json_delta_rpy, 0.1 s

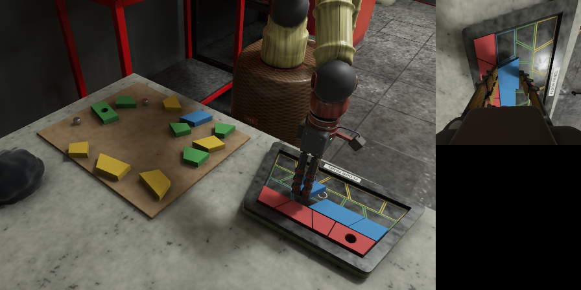R 516 387 82, 1 0 -100, -100 -9 -1, 50. Base. Camera 1137 609 709, -60 -49 -64, -65 76 2

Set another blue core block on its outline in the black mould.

{"arm": {"position": {"x": 0.2, "y": 0.6, "z": -0.7}, "rotation": {"roll": 0.2, "pitch": 0.0, "yaw": -0.3}, "grip": 0.34}}
